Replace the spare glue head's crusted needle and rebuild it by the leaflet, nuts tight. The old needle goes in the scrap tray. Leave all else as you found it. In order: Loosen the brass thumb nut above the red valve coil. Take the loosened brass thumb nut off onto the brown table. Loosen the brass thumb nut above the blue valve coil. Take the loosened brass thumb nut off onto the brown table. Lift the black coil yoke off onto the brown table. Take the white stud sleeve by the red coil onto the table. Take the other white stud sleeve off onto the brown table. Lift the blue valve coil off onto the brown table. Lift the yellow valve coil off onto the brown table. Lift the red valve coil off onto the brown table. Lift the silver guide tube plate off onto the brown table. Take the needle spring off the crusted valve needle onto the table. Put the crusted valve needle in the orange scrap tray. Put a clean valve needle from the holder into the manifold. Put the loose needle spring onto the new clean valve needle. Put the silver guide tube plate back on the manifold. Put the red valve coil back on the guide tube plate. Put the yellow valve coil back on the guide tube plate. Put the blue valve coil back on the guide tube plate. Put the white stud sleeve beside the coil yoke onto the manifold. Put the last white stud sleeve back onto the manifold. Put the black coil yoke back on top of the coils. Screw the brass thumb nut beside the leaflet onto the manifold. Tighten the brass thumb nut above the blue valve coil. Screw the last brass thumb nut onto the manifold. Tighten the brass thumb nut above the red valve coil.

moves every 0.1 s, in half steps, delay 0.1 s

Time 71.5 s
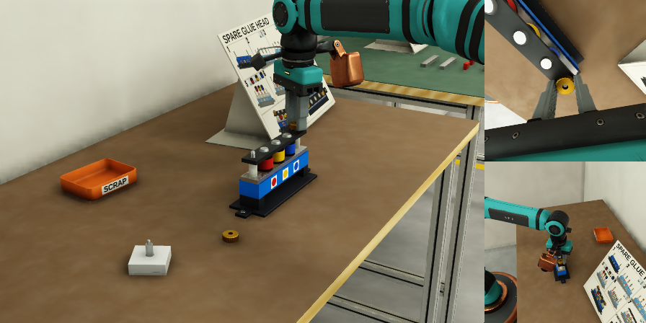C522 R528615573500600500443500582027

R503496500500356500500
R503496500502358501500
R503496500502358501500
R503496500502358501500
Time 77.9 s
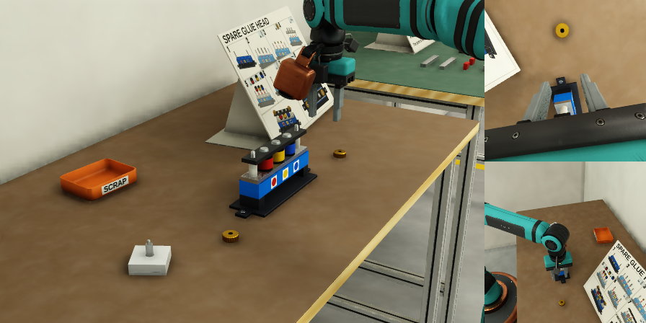C522 R541614584501600500585500447046

R407486384
R409494385
R411502389
R427514407
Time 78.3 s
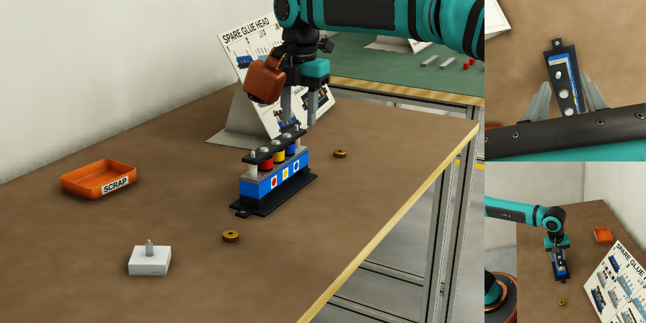C522 R526612566501600500585499447046

R450528437
R475536466
R491534486
R499520494
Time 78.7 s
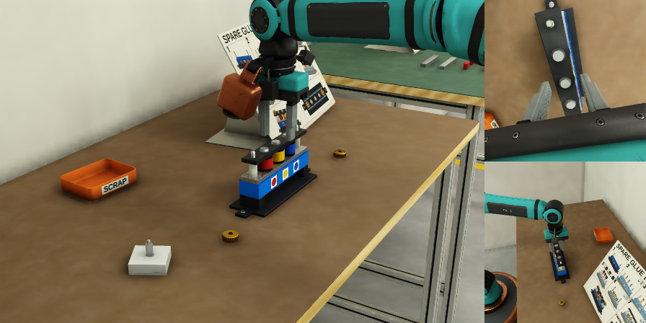C522 R517615556501600500585499447046

hold
R501502498
hold
R501498498500500500460
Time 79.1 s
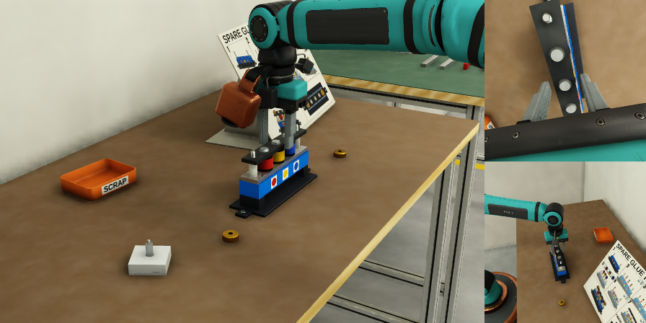C522 R517618555500600500585500447046

R501498498500500500460
R501498498500500500463
hold
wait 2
R501476498
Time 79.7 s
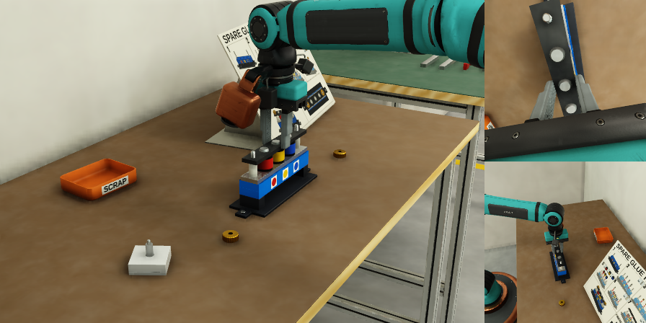C522 R517618556500600500585499447031

R500456497
R498436499
R490434500
R456446509
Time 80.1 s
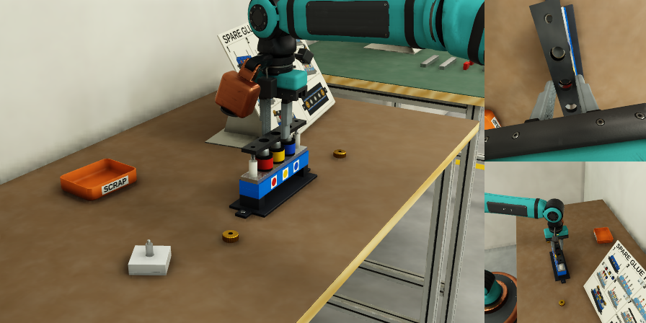C522 R517610556500600500585500447031

R419466517
R386492524
R377516527
R389552524
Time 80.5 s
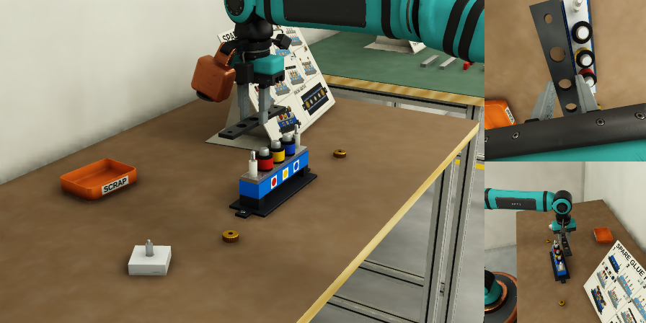C522 R501608559501600500585499447031

R410588519
R439618511
R464632505
R484628501
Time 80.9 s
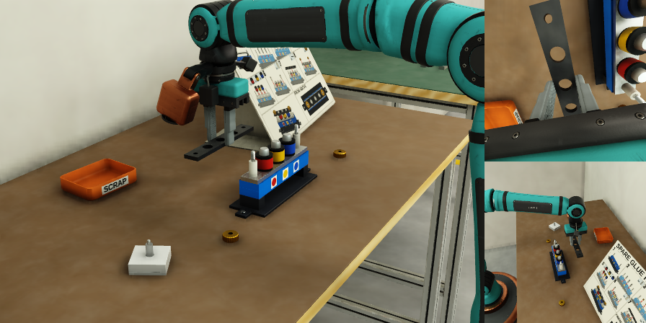C522 R488625563501600500585499447031

R496616499
R501586498
R501556498
R501528498
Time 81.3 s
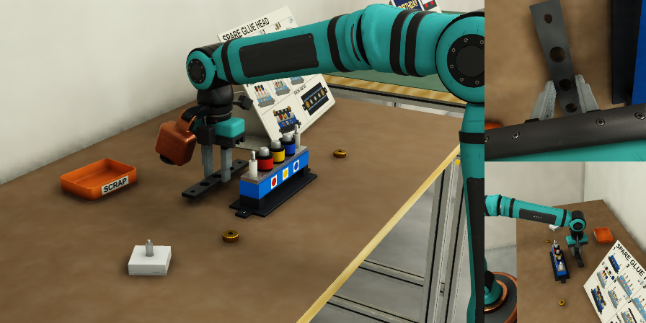C522 R487640563501600500585499447031

hold
hold
hold
R500498497500500500515
hold
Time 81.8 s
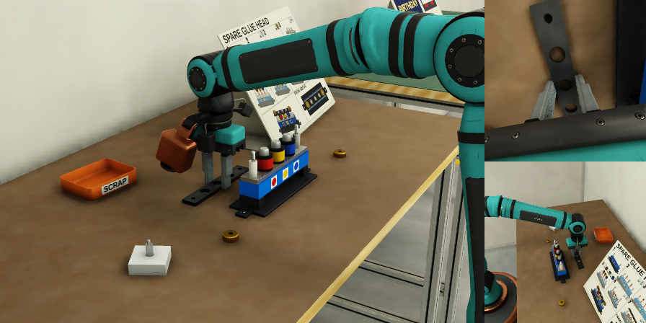C522 R488643563500600500585499447031

hold
hold
R502486497
R502466497
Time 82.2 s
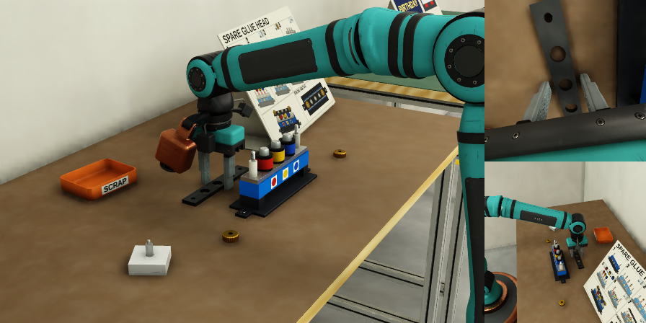C522 R487643563501600500585499447046

R504434495
R506398492
R515374481
R525364467
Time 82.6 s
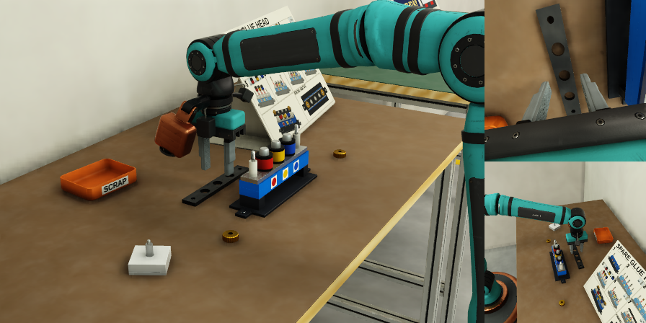C522 R488632562500600500585499447046

R540376445500500500484
R555398424
R568428404
R578458394
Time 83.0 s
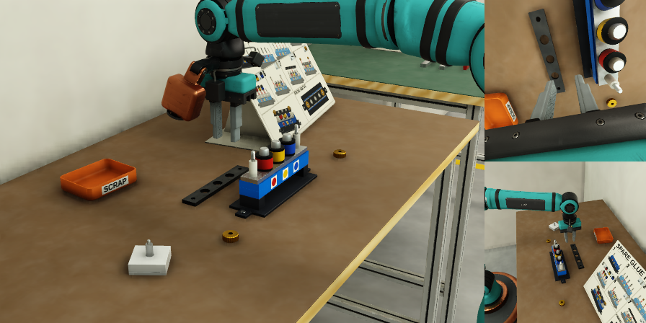C522 R496611551500600500585500447030

R570492405500500500500
R550524430
R527552461
R513570482
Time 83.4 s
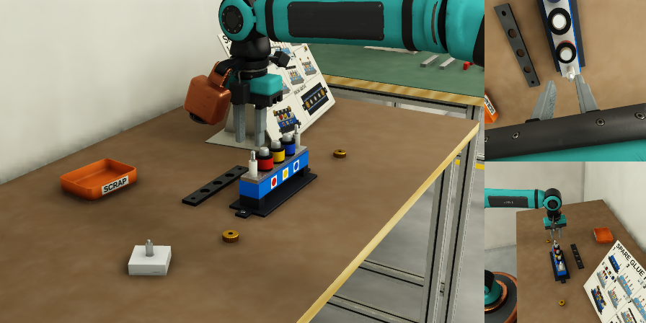C522 R505613538500600500585500447030

R505568494
R502550497
R501526498
hold
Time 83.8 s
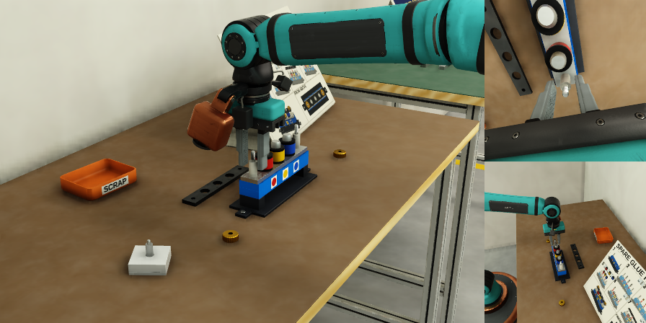C522 R505623538500600500585500447030

hold
hold
R501498498500500500470
hold
hold
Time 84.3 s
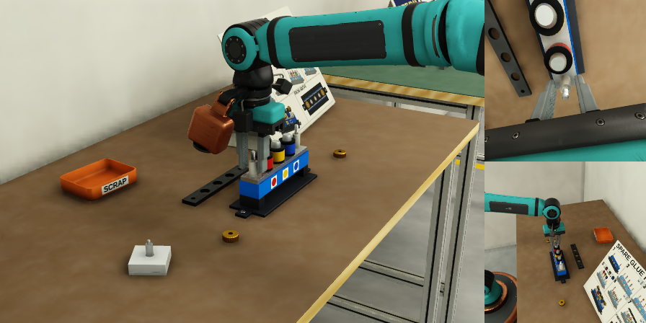C522 R505623538500600500585500447017

hold
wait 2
R501476498
R501452498
R502412497
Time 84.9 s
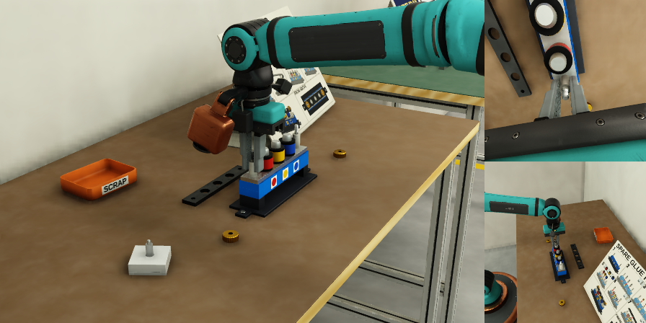C522 R505622538500600500585500447015

R498388493
R479392474
R456420449
R432470424
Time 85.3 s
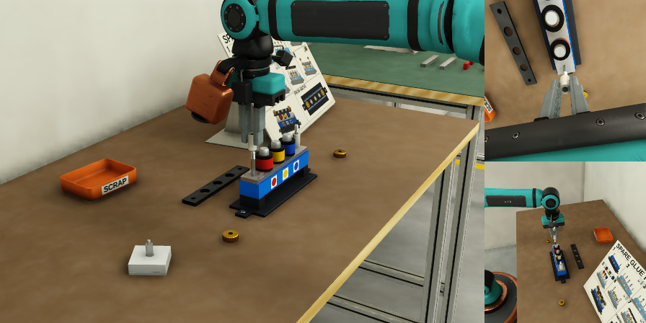C522 R504606536500600500585500447015

R421516412
R426562416
R439598431
R457624450
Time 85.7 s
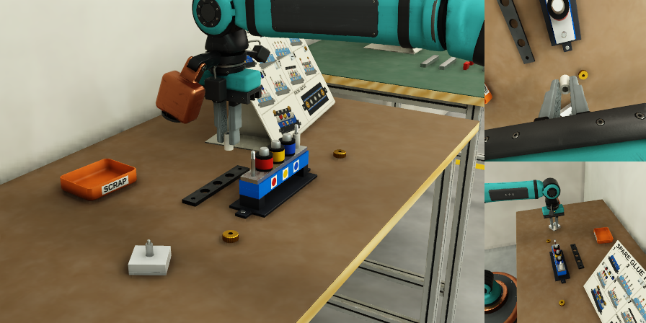C522 R491608523501600500585499447015

R473634467
R486632479
R494618488
R499588494
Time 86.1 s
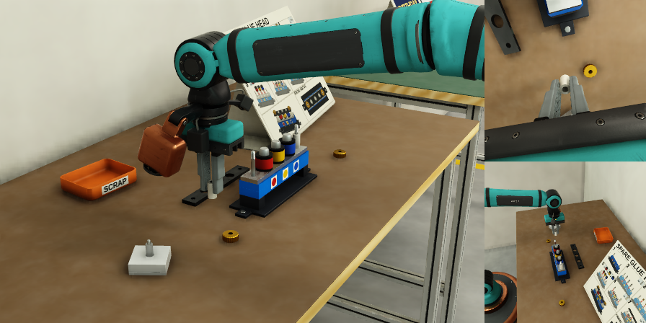C522 R486630518501600500585499447015

R501558496
R501528498
R501510498
hold
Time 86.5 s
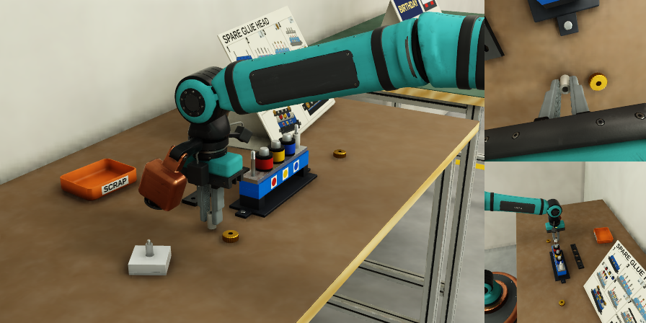C522 R486640517500600500585500447015

hold
R501498498500500500515
hold
hold
